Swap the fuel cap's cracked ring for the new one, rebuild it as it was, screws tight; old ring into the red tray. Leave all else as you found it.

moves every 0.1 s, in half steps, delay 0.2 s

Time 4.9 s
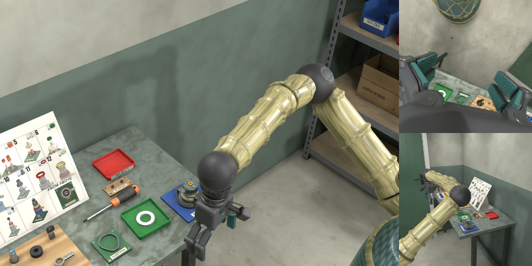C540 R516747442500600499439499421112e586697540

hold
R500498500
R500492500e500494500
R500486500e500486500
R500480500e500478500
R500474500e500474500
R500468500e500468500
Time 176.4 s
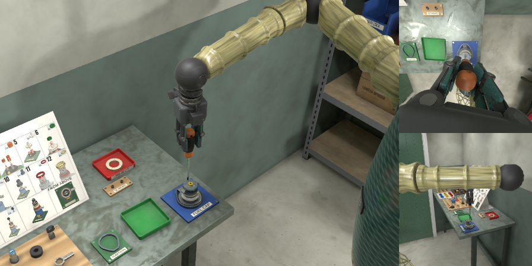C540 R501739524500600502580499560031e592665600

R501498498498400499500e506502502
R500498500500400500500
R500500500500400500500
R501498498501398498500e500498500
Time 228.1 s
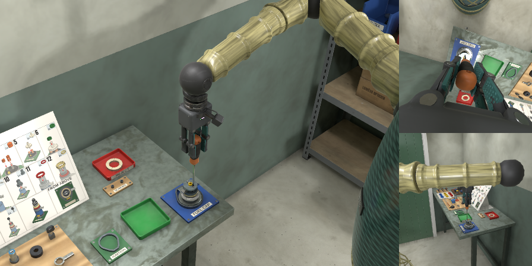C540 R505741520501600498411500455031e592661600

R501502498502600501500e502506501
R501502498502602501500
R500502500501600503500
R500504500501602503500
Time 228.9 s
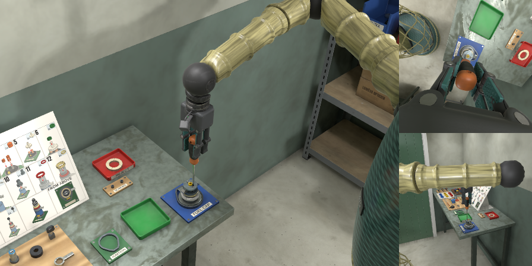C540 R505741519498600500442499581031e593662600

R501504498502572501500
R500504500502534501500
R500504500
R500504500500504500500
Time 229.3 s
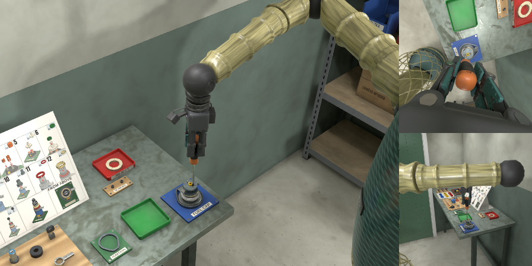C540 R505741519498600501489499599031e593661600

hold
R500504500500494500500e502510501
R499502502500484500500
R499490502500484500500
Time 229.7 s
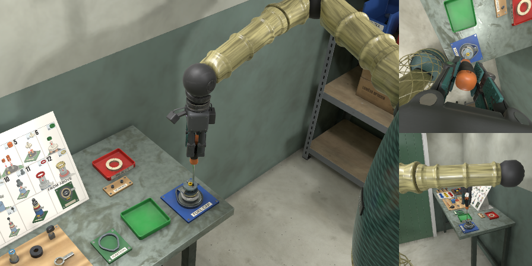C540 R505741519498600501486499599031e593662600

R498472499
R482468492503494499500
R457474484501492498500
R426488475499486497500
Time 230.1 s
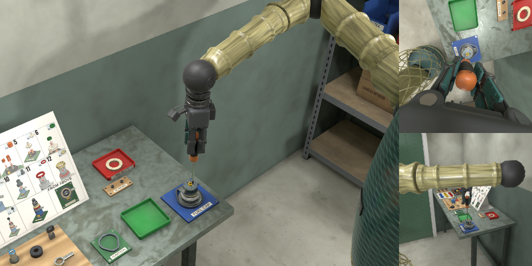C540 R504737519498600501480499598031e592661599

R402500469499482497500e411502459
R395510466501480498500
R398516465500480500500
R400516463501480503500
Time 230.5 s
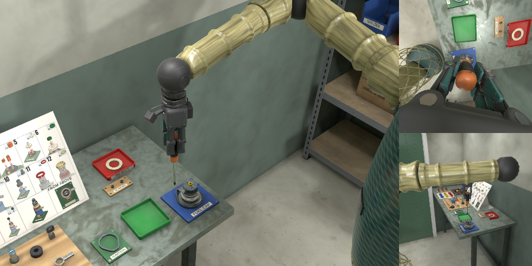C540 R484736513501600500468500595031e574660591

R400516465501480503500
R398518465499480502500e422516443
R398518465499480502500
R398518465501478503500
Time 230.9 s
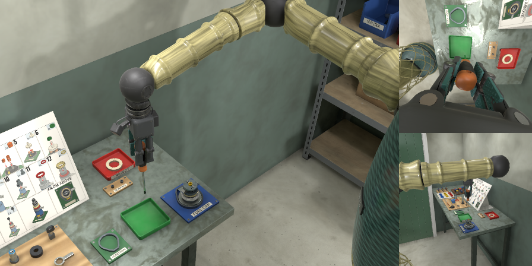C540 R462740506501600500454501589031e556661579

R400516465501478503500
R400518465501480503500
R400522465501480503500
R411536468499484502500
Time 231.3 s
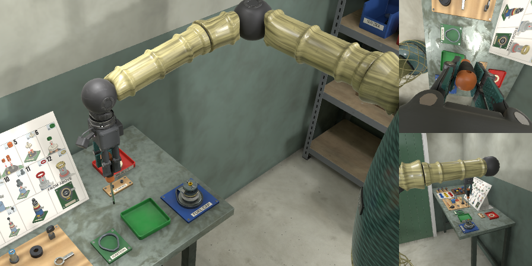C540 R437745498501600500440500580031e539664563

R426550475499488502508e452540434
R448552484501492503500e469544452
R473548493e480532470
R490538498
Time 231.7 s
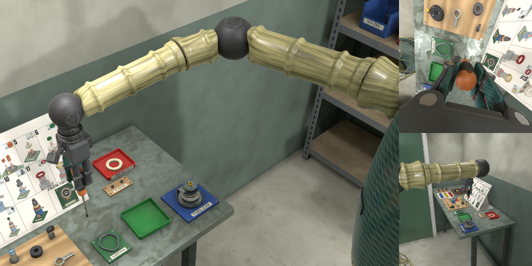C540 R423755493501600500433501575031e528672549

R498528499
R511520509
R525510522
R544514539
